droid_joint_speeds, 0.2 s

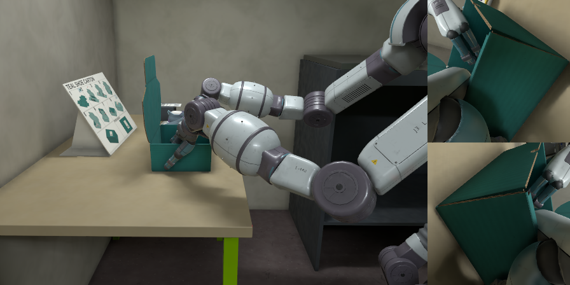R joints 63 35 -15 73 77 -69 -110, 888 -375 809, 66 0 -75, -6 100 -5, 3, tips 21 46 153, 30 69 152, 5 69 153. L joints 70 8 -43 81 37 -58 -53, 868 -118 809, 57 7 -82, -12 99 0, 5, tips 21 -49 151, 30 -75 153, 6 -75 155. Torso joints 433. Base. Camera 636 968 1217, 7 -95 -29, -100 -8 1

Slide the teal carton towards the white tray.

[0.13, -0.04, -0.02, -0.25, 0.03, -0.02, -0.16, 1.00, 0.000, 0.000, 0.000, 0.000, 0.000, 0.000, 0.000, 0.000, 0.000, 0.08, -0.10, -0.01, -0.23, 0.02, 0.08, -0.07, 1.00, -0.003, -0.005, -0.002, 0.000, 0.000, 0.000, 0.000, 0.000, 0.000, 0.000, 0.000, 0.000, 0.00]
